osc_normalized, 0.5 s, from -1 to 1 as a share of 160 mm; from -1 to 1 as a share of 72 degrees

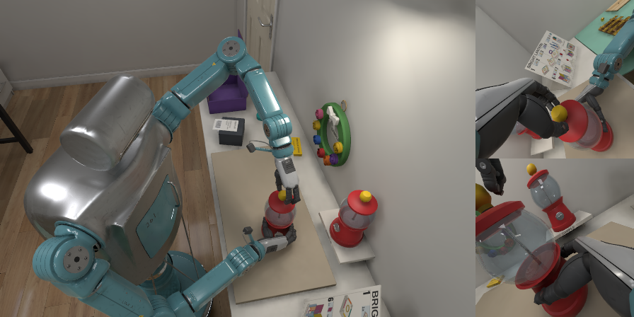R 481 170 82, -11 95 -31, 99 7 -13, 81, tips 15 0 125, 21 93 126, 4 99 125. L 481 178 251, 1 0 -100, -66 75 0, 37, tips 15 -21 124, 21 -73 125, 4 -73 125. Base. Camera 499 -402 1051, -19 64 -75, 96 29 0

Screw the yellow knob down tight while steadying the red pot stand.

[0.000, 0.000, 0.000, 0.000, 0.000, 0.000, -0.38, 0.000, 0.000, 0.000, 0.000, 0.000, 0.000, 0.000, 0.000, 0.000, -0.001, -0.004, -0.003, 0.000, -0.001, 0.505, 0.22, 0.000, 0.000, 0.000, 0.000, 0.000, 0.000, 0.000, 0.000, 0.000, 0.000, 0.000, 0.000]
